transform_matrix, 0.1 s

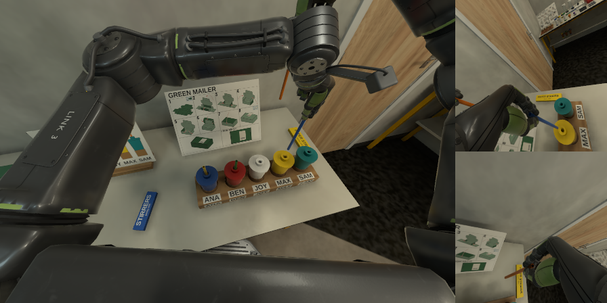R 568 -153 479, 0 -1 -100, 97 -24 0, 0, tips 16 38 124, 24 50 125, 6 54 125, -10 42 59, -21 40 54. L 434 -199 357, 4 -6 -100, -75 66 -7, 0, tips 15 -37 124, 23 -52 126, 6 -53 125, -10 -42 59, -21 -40 54. Base. Head 3 54. Camera 98 1 631, 59 3 -81, 5 -100 0
right matrix: 0.239 0.971 -0.001 0.568 0.971 -0.239 -0.008 -0.153 -0.008 0.001 -1.000 0.479; gripper: 0.000; thumb: 0.016 0.038 0.124; index: 0.024 0.050 0.125; middle: 0.006 0.054 0.125; ring: -0.010 0.042 0.059; little: -0.021 0.040 0.054
left matrix: -0.665 -0.746 0.039 0.434 -0.746 0.662 -0.062 -0.199 0.020 -0.071 -0.997 0.357; gripper: 0.000; thumb: 0.015 -0.037 0.124; index: 0.023 -0.052 0.126; middle: 0.006 -0.053 0.125; ring: -0.010 -0.042 0.059; little: -0.021 -0.040 0.054
base: 0.000 0.000 0.000
head: 0.051 0.941

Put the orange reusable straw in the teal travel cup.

right matrix: 0.238 0.971 -0.001 0.568 0.971 -0.238 -0.010 -0.152 -0.010 0.002 -1.000 0.479; thumb: 0.016 0.043 0.123; index: 0.024 0.049 0.125; middle: 0.006 0.051 0.123; ring: -0.010 0.041 0.060
left matrix: -0.669 -0.742 0.037 0.433 -0.743 0.666 -0.069 -0.208 0.026 -0.074 -0.997 0.350; thumb: 0.015 -0.043 0.123; index: 0.023 -0.049 0.124; middle: 0.006 -0.050 0.124
